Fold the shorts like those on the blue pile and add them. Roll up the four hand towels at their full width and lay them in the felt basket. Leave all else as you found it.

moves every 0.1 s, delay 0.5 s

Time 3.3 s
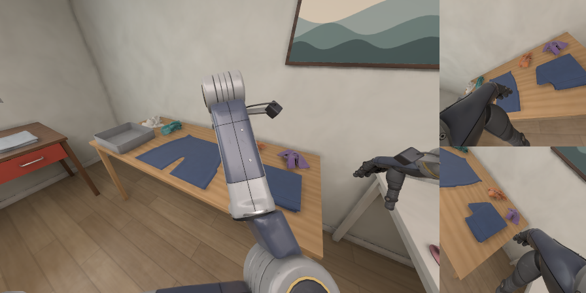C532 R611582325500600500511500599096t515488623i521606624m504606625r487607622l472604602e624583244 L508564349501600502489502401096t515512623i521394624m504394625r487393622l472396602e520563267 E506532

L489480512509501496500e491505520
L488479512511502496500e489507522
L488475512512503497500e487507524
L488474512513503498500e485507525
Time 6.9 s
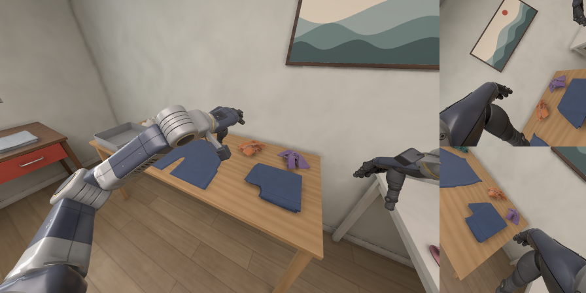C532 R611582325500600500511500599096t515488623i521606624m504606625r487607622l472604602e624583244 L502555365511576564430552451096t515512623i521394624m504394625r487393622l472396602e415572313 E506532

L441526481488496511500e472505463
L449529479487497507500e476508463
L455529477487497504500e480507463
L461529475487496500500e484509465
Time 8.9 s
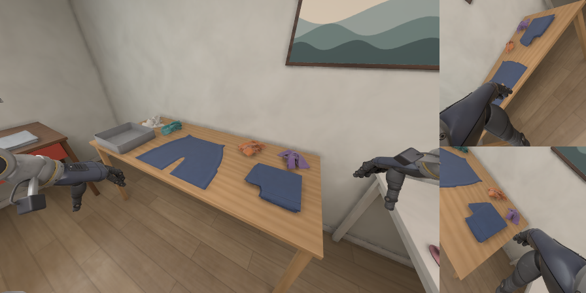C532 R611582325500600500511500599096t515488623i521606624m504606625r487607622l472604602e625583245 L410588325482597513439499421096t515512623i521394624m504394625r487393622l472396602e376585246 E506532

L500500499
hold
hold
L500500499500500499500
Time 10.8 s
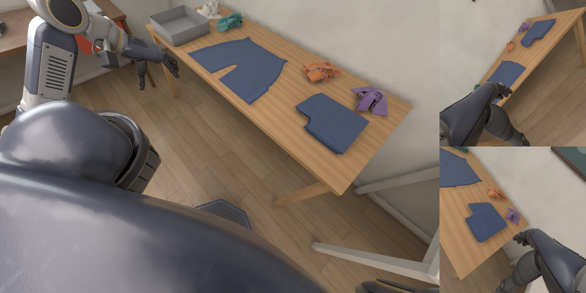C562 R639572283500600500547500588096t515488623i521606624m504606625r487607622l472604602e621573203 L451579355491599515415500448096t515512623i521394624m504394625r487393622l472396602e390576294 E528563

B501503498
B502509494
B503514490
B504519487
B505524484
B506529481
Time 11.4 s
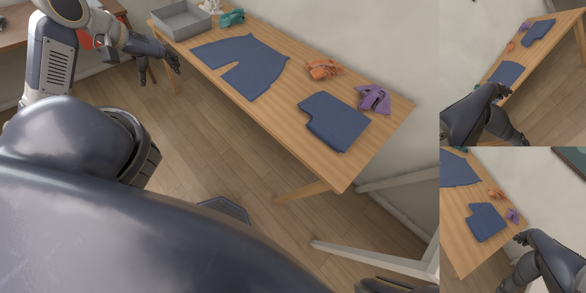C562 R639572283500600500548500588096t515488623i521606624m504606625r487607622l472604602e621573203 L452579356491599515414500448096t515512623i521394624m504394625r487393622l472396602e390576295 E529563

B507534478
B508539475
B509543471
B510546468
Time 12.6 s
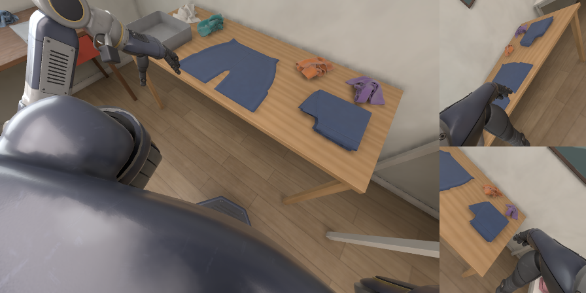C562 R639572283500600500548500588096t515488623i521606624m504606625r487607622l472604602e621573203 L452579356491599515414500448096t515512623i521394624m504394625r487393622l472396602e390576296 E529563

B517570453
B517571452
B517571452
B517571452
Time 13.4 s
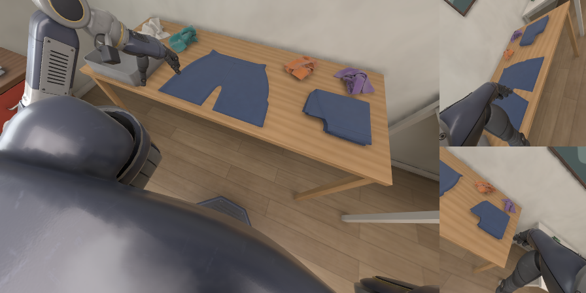C562 R639572283500600500548500588096t515488623i521606624m504606625r487607622l472604602e625573203 L452579356491599515414500448096t515512623i521394624m504394625r487393622l472396602e393576291 E529563

B515565456
B515564457
B514561459
B513558461
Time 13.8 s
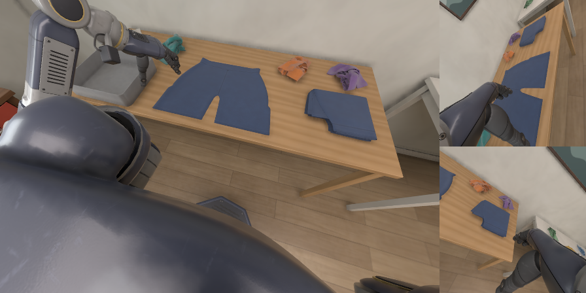C562 R639572283500600500548500588096t515488623i521606624m504606625r487607622l472604602e625573203 L452579356491599515414500448096t515512623i521394624m504394625r487393622l472396602e393576291 E529563

B513554463
B512551465
B511547468
B509543471
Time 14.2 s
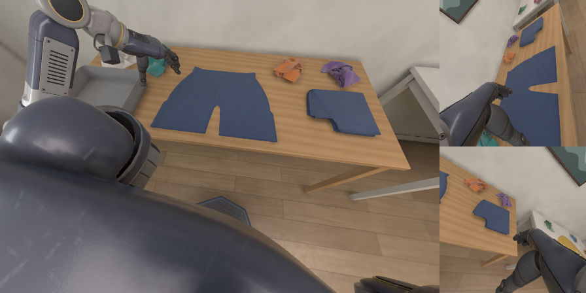C562 R639572283500600500548500588096t515488623i521606624m504606625r487607622l472604602e625573203 L452579356491599515414500448096t515512623i521394624m504394625r487393622l472396602e392576291 E529563

B508539474
B507535477
B506530480
B505525484
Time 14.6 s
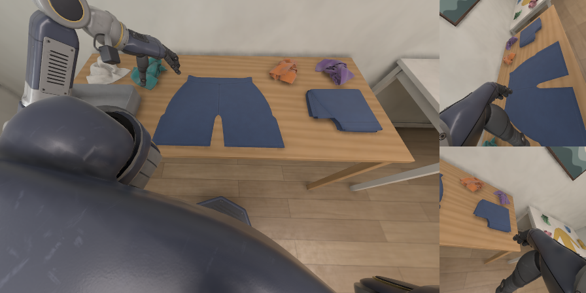C562 R639572283500600500548500588096t515488623i521606624m504606625r487607622l472604602e624573203 L452579356491599514414500448096t515512623i521394624m504394625r487393622l472396602e392576292 E529563

B504520487
B503514490
B502509493
hold
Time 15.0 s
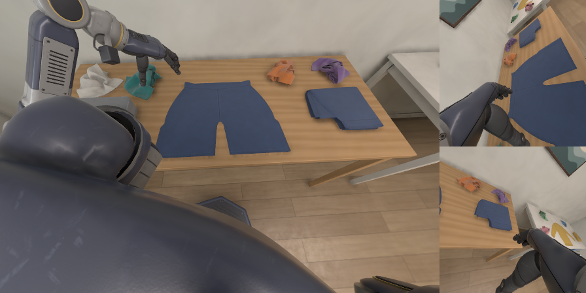C562 R639572282500600500548500588096t515488623i521606624m504606625r487607622l472604602e623573202 L452579356491599515414500448096t515512623i521394624m504394625r487393622l472396602e392576293 E529563

hold
hold
hold
hold
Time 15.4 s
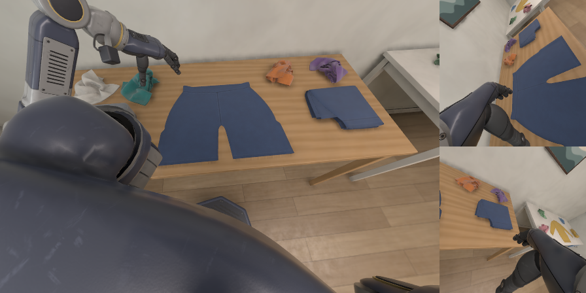C563 R639572282500600500548500588096t515488623i521606624m504606625r487607622l472604602e622573202 L452579356491599514414500448096t515512623i521394624m504394625r487393622l472396602e391576294 E529563

hold
R493505504500494500500t500506501i500494501m500493500r500493500l500495503 L508505507501501501500t500494501i500506501m500507500r500507500l500505503
R487512507500487500500t500512501i500488501m500488500r500488500l500491505 L516509515503503501500t500489501i500512501m500512500r500512500l500509505
R484515510500485500500t500511501i500487501m500488500r500488500 L520511519504504501500t500489501i500513501m500512500r500512500
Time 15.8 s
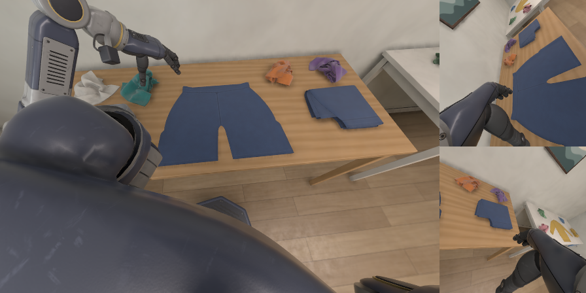C562 R639572283500600500548500588096t515488623i521606624m504606625r487607622l472604602e621573203 L452579356491599515414500448096t515512623i521394624m504394625r487393622l472396602e390576295 E529563

R484514510500485500500t500513500i500488500m500488500r500488500l501490504 L520511519503503501500t500487500i500512500m500512500r500512500l501510504
R484514509500485500500t500512500i500489500m500488500r500488500l501490503 L519511518503503501500t500488500i500511500m500512500r500512500l501510503e508500517
R484514509500486500500t500512500i500489500m500488500r500488500l501491502 L519511518504504501500t500488500i500511500m500512500r500512500l500509502
R484514509501486500500t500513500i500489500m500488500r500488500l500487501 L519510518504504502500t500487500i500511500m500512500r500512500l500513501
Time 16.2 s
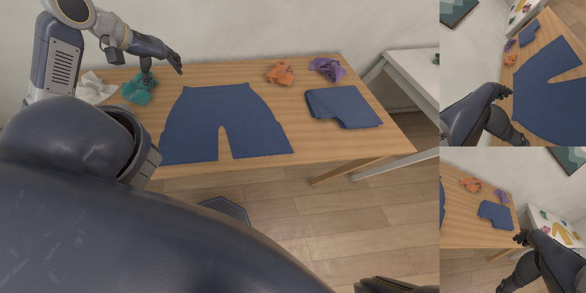C562 R637574284500600500542500591096t515491624i521602625m504603625r488603622l472602604e621574203 L454581358491598516414500449096t515509624i521398625m504397625r488397622l472398604e391576297 E529563

R484514509501485500500t500501500i500500499m500499500r500495500l500494500 L519510517504503501500t500499500i500502500m500504500r500506500l500506500
R485514509500485500500t500510499i500496499m500498499r500495500l500495500e498507506 L519511518504503501500t500491499i500504499m500502499r500505500l500506500
R485514509500485500500t500501500i500496500m500496500r500497500e498505506 L519511518504503501500t500499500i500504500m500503500r500503500
R485514509500486500500t500504500m500495500r500496500l500496500 L519511518504504501500t500496500m500505500r500504500l500503500
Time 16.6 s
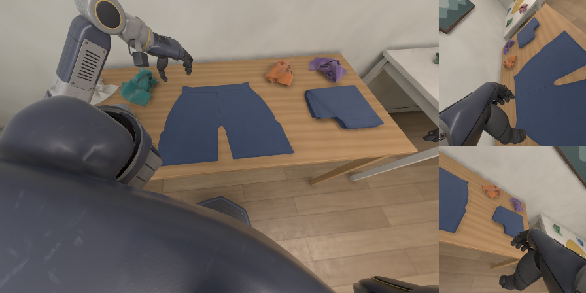C562 R630580288500600499520501598064t515507624i521586626m504587625r488587622l473589609e620579205 L463586367490597521411501454065t515493624i521414626m504413625r488413622l473411609e395577304 E529563

R484514509500486501500t500502500i500496500m500496500l500497500 L519510518504504501500t500497500i500503500l500502500
R484514509500485501500t500508499i500497500 L519511518503503501500t500490499i500504500m500501500
R485513510500485500500t501521496i500491498m500495499 L519511518503503501500t501478496i500511498m500504499e512499515
R485514510500486500500t500503500i500498500m500499500 L519511517504503501500t500498500i500502500m500501500
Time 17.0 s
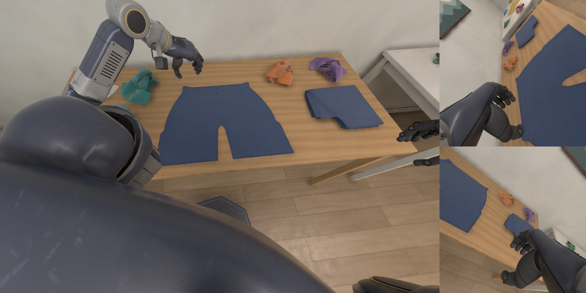C562 R625586292501600500501500600052t515514624i521581625m504582625r488579622l473580609e619584208 L470590375489596526409501458052t515487624i521420625m504420625r488421622l473420609e399579311 E529563

R484514509501486500500t500494501i500502500m500499500 L519510517504503501500t500506501i500497500
R484513509501485500500i500505501m500501501 L519510518504504501500t499512502
R484514509500485500500 L519510518504504501500
R485514509500486500500 L519511518503503502500
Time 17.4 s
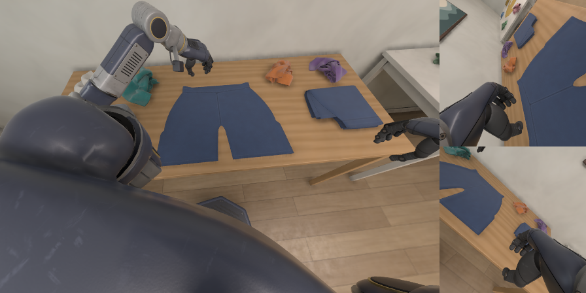C562 R617593297500600500475500597039t515521624i521574625m504576625r488575622l473577609e618587212 L480596384489594531407501464038t515478624i521426625m504425625r488425622l472423609e405580318 E529563

R485514509500486500500 L519511517503503502500
R485514509500485500500e500500512 L519512516504503501500e515500511
R485514509500485500500 L520513514504503500500
R486513509500485500500 L520513513504503500500
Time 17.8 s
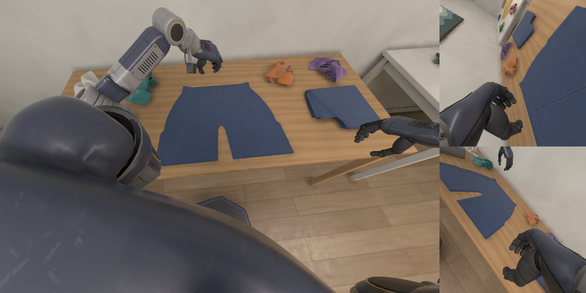C562 R610599302500600500454500589039t515520624i521574625m504575625r488575622l473577609e617590217 L489601393489592537405501469038t515479624i521426625m504426625r488425622l472423609e411580324 E529563

R486514509500485500500 L520514513504502500500
R486514510500485500500 L520514513504502500500
R486514510501485500500 L521514513504503501500
R486514509501485500500 L521513514504503501500
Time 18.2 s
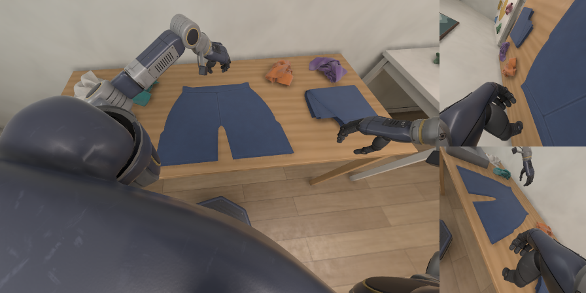C563 R604606307500600500436500576040t515519624i521574625m504575626r488575622l473577609e616591222 L498606401488590541404500473040t515480624i521426625m504426625r488425622l472423609e418581329 E529563

R486514509500485500500 L520513513503502500500
R486513509500485500500 L520513513503502500500e519499508
R486513509500485500500 L520514513504503500500
R486514509500485500500 L520514513504503500500
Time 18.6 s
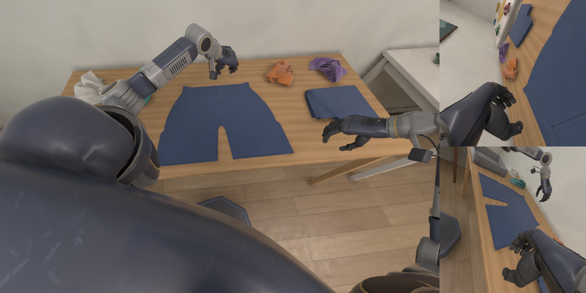C563 R598612311500600500420500559040t515519624i521574625m504575626r488575622l473577609e615592228 L507613407489588547403501477040t515480624i521426625m504426625r488425622l472423609e426583333 E529563

R486514510500485500500 L521514513504502500500
R486513510500485500500e496494521 L521513513504502501500
R486513509500485500500 L520513513504503501500
R486514509501485500500 L520513513504503500500
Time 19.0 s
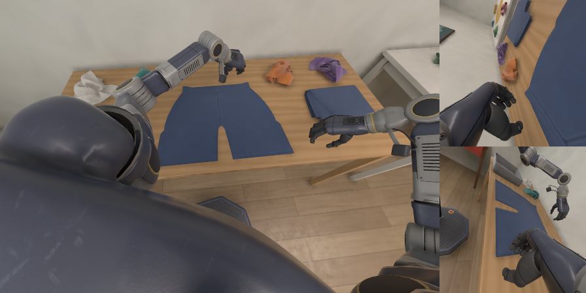C563 R592619316500600500408500539040t515519624i521574625m504575626r488575622l473577609e614592236 L516619414490585551402500481040t515480624i521425625m504426625r488425622l472423609e434583337 E529563

R485514509501485500500 L520514513503502500500
R485514509500486500500 L521514513503502500500
R487512509500487500500 L519512512504503501500
R492507505500491500500 L511507506
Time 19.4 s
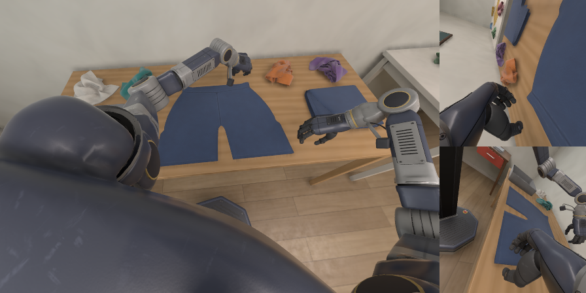C563 R586625320500600500401500517040t515519624i521574625m504575626r488575622l473577609e612591245 L526625420491583556401500484040t515480624i521425625m504426625r488425622l472423609e444584339 E529563

L503501501
hold
hold
hold
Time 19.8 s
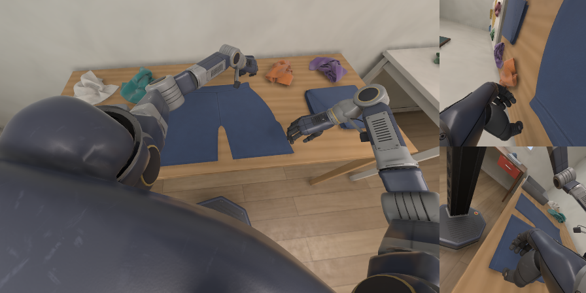C563 R579631325500600500400500494040t515519624i521574625m504575626r488575622l473577609e608590254 L535632427493580560401500488040t515480624i521425625m504426625r488425622l472423609e456584340 E529563

hold
L500499498
L500498497
hold
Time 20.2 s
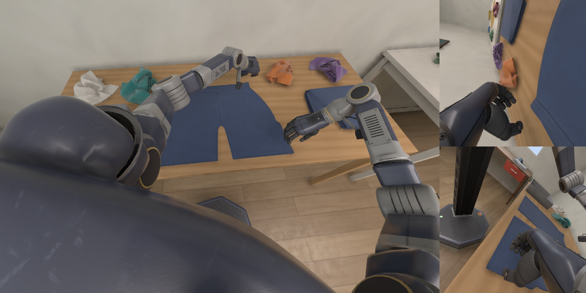C563 R578633326500600500401500489040t515519624i521574625m504575626r488575622l473577609e606589257 L537633428493579561401500489040t515480624i521425625m504426625r488425622l472423609e461584340 E529563

hold
hold
R499508499 L500507499
R498516499 L500515500500499501500
R497519498 L501518501500498502500
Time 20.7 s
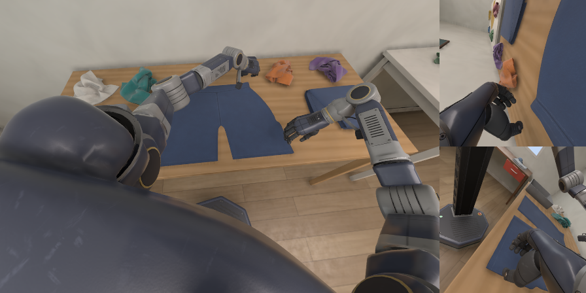C563 R578633326500600500401500489040t515519624i521574625m504575626r488575622l473577609e606589257 L537633428493579561401500489040t515480624i521425625m504426625r488425622l472423609e461584340 E529563

R497518499 L502517501500498502500
R498518499e497503501 L501518500500499502500
R498518498 L500517500500499501500
R499516498 L500516499500499501500
R499514499 L500514498
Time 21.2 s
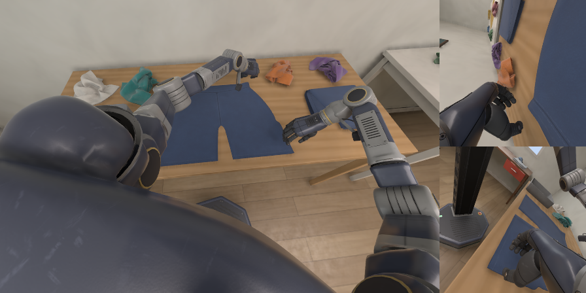C563 R578636326500600500401500489040t515519624i521574625m504575626r488575622l473577609e605591257 L537636428492579561401499489040t515480624i521425625m504426625r488425622l472423609e462585340 E529563

R499513499 L500511498
R499511499 L499509498
R500506499 L499504498
hold
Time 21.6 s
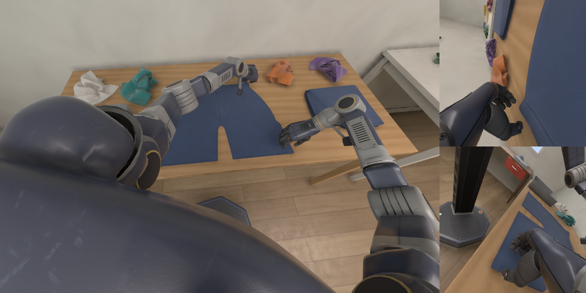C563 R577645326500600500401500489040t515519624i521574625m504575626r488575622l473577609e604593257 L537645429489579560401496486040t515480624i521425625m504426625r488425622l472423609e468586339 E529563

R500502499500500499500
Li501500501
L498502498
Li501499501
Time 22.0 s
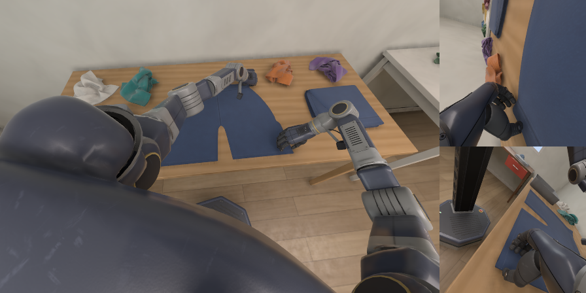C563 R577651326500600500401500489040t515519624i521574625m504575625r488575622l473577609e602595257 L538650430488579560401496486039t515480624i521426625m504426625r488425622l472423609e472588337 E529563

Rt500503500i500498500m500498500r500497500l500497500 Li501500500r500503500l500504500
R499501499t500508499i500497500r500494500l500494500 L497502498t501493499i501503500m500502500r500506500l500507500
R498501499t501517497i500493499m500496499 L496501498t501486498i500507499m500503500r500506500
R497501499t502527492i500486497m500493498r500496500l500496500 L494501497t502475493i500513497m500506498
R497501499t503531488i499482495m500490497r500497500l500497500 L494501497t503466487i500521494m500510497r500503500l500502500
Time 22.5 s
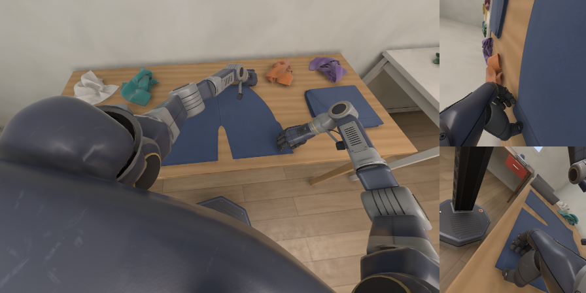C562 R577651326500600500401500489040t515519624i521574625m504574625r488575622l473577609e602595257 L538650430489579561401497486039t515480624i520427625m504426625r488425622l472423609e473588338 E529563

R497500499t503524490i499484496m500490498r500496500l500496500 L495500498i500518495m500510497r500504500l500504500
R497500498i500489497m500492499r500495500l500495500 L496499498t501488496i500510498m500507499r500505500l500505500
R497499498t501507498m500494500r500495500l500495500 L496499497t501501502i500505499r500505500l500505500
R497499499t498480509i501505503m500503503 L496499497t500508505i500503500m500500502r500505500l500505500
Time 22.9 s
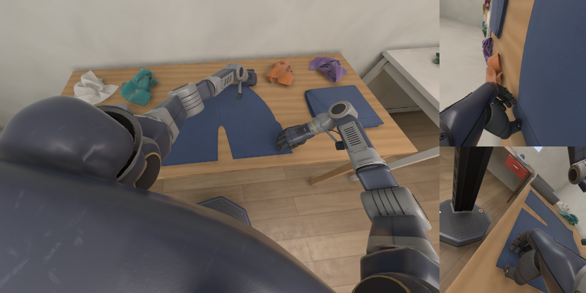C563 R576651326500600500401500489026t515530623i521571625m504572624r488570622l473572609e602595257 L537650430489579561401497486028t516472623i520430625m504428625r488431622l472429609e472588337 E529563

R497500499t498483508r500496500l500496500 L496500498t501504503i500505499m500502501r500505500l500505500
R496500499t499493504i500501501m500502501r500496500l500496500 L496500498t500503502i500503500
R496500498t499494502i500501501m500500501 L495500498t500499501i500504500r500503500l500503500
R496501498t501506499i500498500m500499500r500498500 L495500498t501494498i500506498m500503499r500502500l500502500
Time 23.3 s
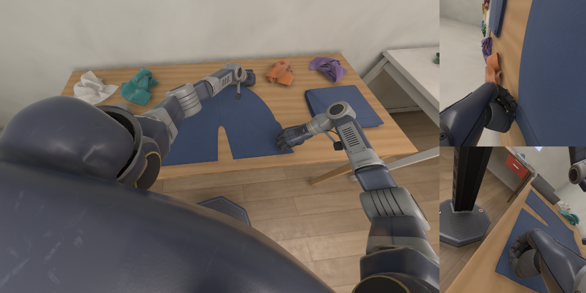C563 R575651326500600500401500489000t517552616i521559623m504561622r488565622l473567609e602596257 L536650429488579560401496486000t516449616i521441623m504438622r488435622l472434609e470589337 E529563

R496501499t502517493i499492497m500496499 L496500498t502489495i499509497m500504499r500503500l500502500
R496501499t504531485i499486494m500493497r500499500l500499500 L496500498t502485493i499512496m500506499l500502500e498498500
R497500499t504527485i499486494m500493497r500498500 L496500498t503484492i499513495m500505499e497497500
R497500498t504521488l500498500 L495500498t504482490i500516493m500505498r500502500l501502500
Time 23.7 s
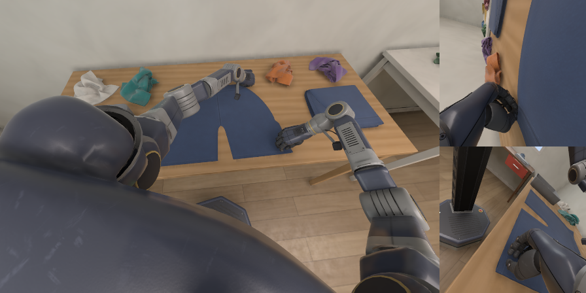C563 R574651326500600500401500489007t516539623i521560624m504562624r488560622l472562609e602596257 L535650429488579560401496486000t516454619i521443623m504440623r488441622l472439609e468589337 E529563

Rt504519489m501496499r500498500 Lt504481490i500517493m500506498r500502500l501503500
R499500499t500490506i501500502m500501503r500494500l500495500 Lr500503500
Rm500501503l500494500 Li498517493l500502500
Rt500492505i500499501m500499502r500494500 Lt504482490i497517493m501506498r500502500l500502500
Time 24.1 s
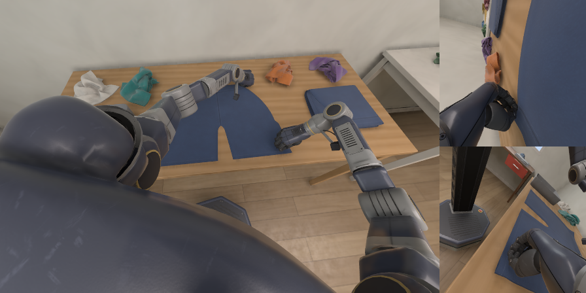C563 R572651325500600500401500489000t516549619i521557623m504558623r488559622l472561609e601597257 L534650429488579560401496486000t515451618i520443624m504444623r488443622l472441609e467589338 E529563

Rt500499502i500496501m500497501r500494500l500494500 Lr500502500
Rt500502501m500496501l500495500 Lt500512507i497498503m500501502r500505500l500505500
Rt500503500i500495500m500496500 L499500499t500513508i497496504m500502502r500505500l500505500
Rt500504500i500493499m500495500 Li497497503l500505500
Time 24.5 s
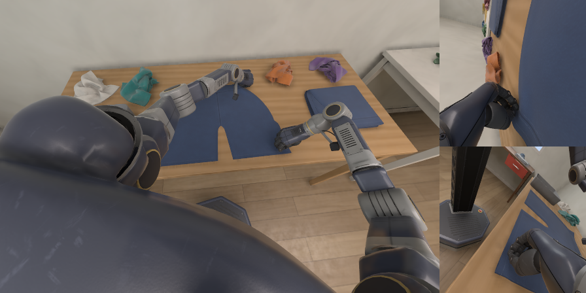C562 R572651325500600500401500489000t515548621i521557625m504556624r488555622l472557609e601597257 L533650429488579561401496486000t515447618i523445624m504446623r488446622l473444609e465589338 E529563

Ri500493498m500494499 Lt501508505i499502500m501505500r500502500
Rt501505498i500494498m500498499 Lt501507504i499503500m501506500
Rt502521492i499487495m500494497 Lt502506503i499503499
R500500500500500500500t504534483i498480491m501491495 L500500499t503495497i498507497m501506496
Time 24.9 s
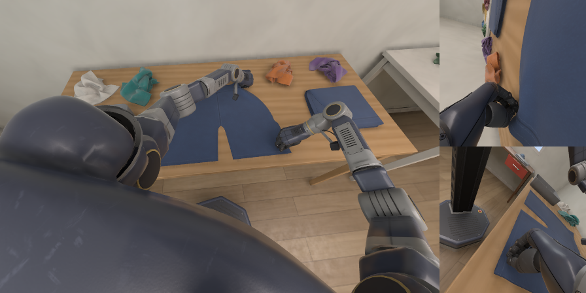C562 R572651326500600500401500489000t515544625i521554626m504553626r487548622l472550610e602597257 L533650429488579560401496486000t514445619i523451623m504447624r488450622l472448610e466589338 E529563

Rt506540478i497476489m501488494 Lt504480490i497516493m501510494
Rt506538479 Lt506470482i497521489m502513492
Lt506471484
Ri497475488m498490494 Li496519490
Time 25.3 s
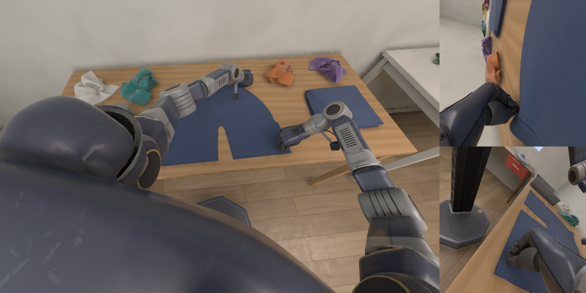C562 R572651326500600500401500489000t514543625i522552626m504550625r488547622l472549609e602597257 L533650429488579560401496486000t514448622i522450626m503449627r488453622l472451610e466589338 E529563

Lm503511494
hold
hold
hold
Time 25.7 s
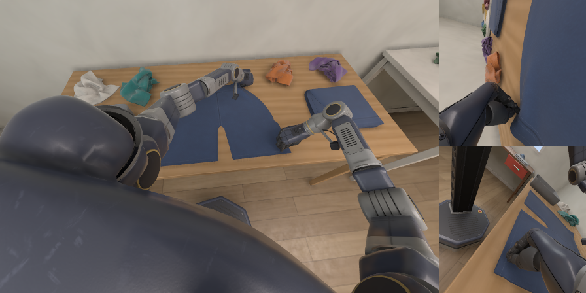C563 R572651326500600500401500489000t516548624i522553626m507548625r488547622l472549609e601597257 L533650429488579560401496486000t513445620i522453625m502451625r488453622l472451610e465589338 E529563

hold
hold
hold
hold
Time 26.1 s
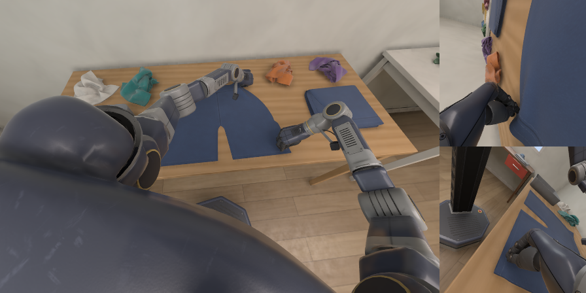C563 R572650326500600500401500489000t516548624i522553626m507548625r488547622l472549609e601597257 L533650429488579560401496486000t515444621i522452625m506451626r488453622l472451610e466589338 E529563

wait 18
R500494498t504533482i497478490m498492495r500502500l500502500 L501493496t503478487i496517492m499509495r500498500l499498500
R500487498t501509495i499498498m497506500r499513502l496513503 L503486495t501502499i498501499m498494500r499487502l496488503
R500484499t499474502i501525502m497530503r498531502l497533502 L504482496t500530505i500476502m499470502r498470503l497469502
R500485498t499457501i501535499m500541501r500538500l499537499 L504483494499500499500t499554504i500459501m500459501r500462500l499463499
R500488494t500459503i500532499m499532501r501528499l503526497 L502485490495497498500t499553505i501461501m500465501l503471497
R499491491t500471498i498520497m499515498l502512497 L499488487490494496500t501541502i499472500m500482499l503484496
R499494489t500487498m498507498r501508498l502508497 L498490486488493495500i498490498m499492498r501491498l503491497
R499495488m499505499l501506498 L497492486487492495500i498496499
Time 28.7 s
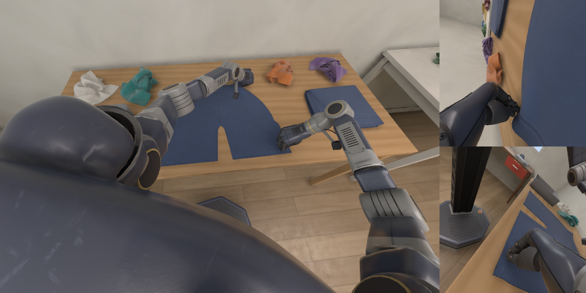C563 R572648325500600500401500489000t516549624i522554627m507549625r487550622l471552610e602596256 L533647428488579560401496486000t515444621i523450625m506450626r487450622l471448610e464588338 E529563

R499494488r500504499 L497492486487492495500l501498499
R499494489 L498491485487493495500r500499500
R498494489 L498491485487493495500
R499494488 L498492486487492495500
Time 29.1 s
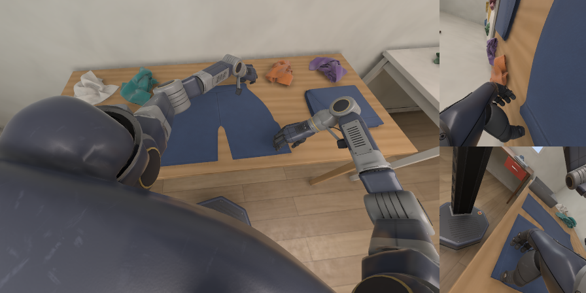C563 R571643323500600500401500489064t515508626i522589626m505587626r487587623l471587610e603596254 L534642425488584553402498482066t514493625i523412626m505413626r487413623l471411609e461586339 E529563

R499494488e504499492 L498492486487492496500l500499500
R499495489 L497492487488493496500
R499496493 L498495492493496497500
L499498496
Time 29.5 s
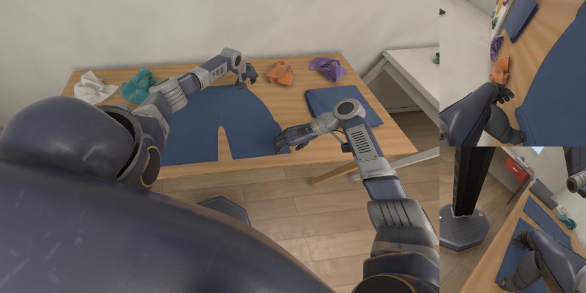C563 R571640319500600500401500489075t515502624i521592625m504592625r488592622l472593608e605597250 L533639418490593534404501471075t515498625i521408625m504408625r488408621l473407608e458585340 E529563

hold
hold
B501501500
B508505500
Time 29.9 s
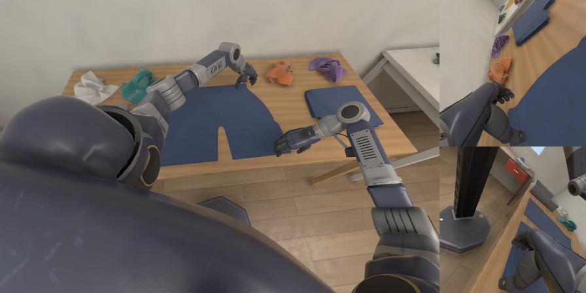C563 R571638314500600500401500489075t515502624i521592625m504592625r488592622l472593608e606598246 L532636412494599515408500460075t515498625i521408625m504408625r488408622l472406607e457585340 E529563

B519513500
B528519500
L499504505499500500500 B529520500
B522516500
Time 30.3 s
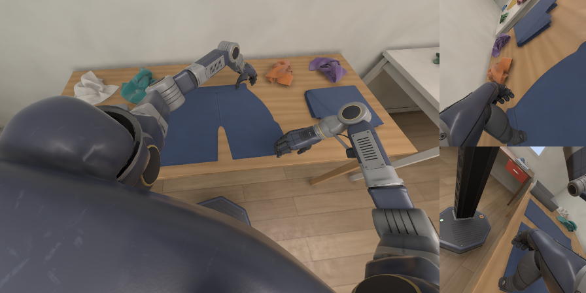C563 R571638313500600500401500489075t515502624i521592625m504592625r488592622l472593608e606598246 L532636411495599513409500459075t515498625i521408625m504408625r488408622l473406607e456585340 E529563

B510507500
hold
hold
hold
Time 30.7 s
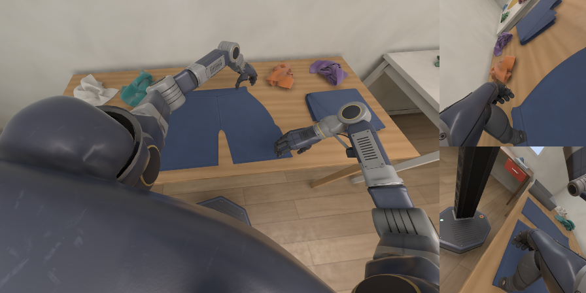C562 R571638315500600500401500489075t515502624i521592625m504592625r488592622l472593608e606598248 L532635412494599513409500459075t515498625i521408625m504408625r488408622l473406607e457585342 E529563

hold
hold
hold
hold
